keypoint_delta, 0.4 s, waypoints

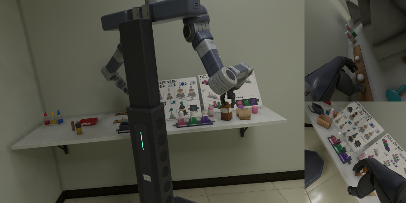R 399 391 1305, 0 100 0, -42 0 91, 49, tips 15 15 124, 24 79 126, 7 79 125, -10 40 66, -22 39 59. L -171 480 1836, 0 100 0, -98 0 -19, 40, tips 15 -19 124, 24 -74 125, 7 -75 125, -10 -40 66, -21 -40 59. Base. Camera 532, -3 24 97, 99 12 0

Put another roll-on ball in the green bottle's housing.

R500500500t500500500i500500500m500500500r500500500l500500500 L502523499512500504488500499t500493500i500507500m500507500r500500499l500500500
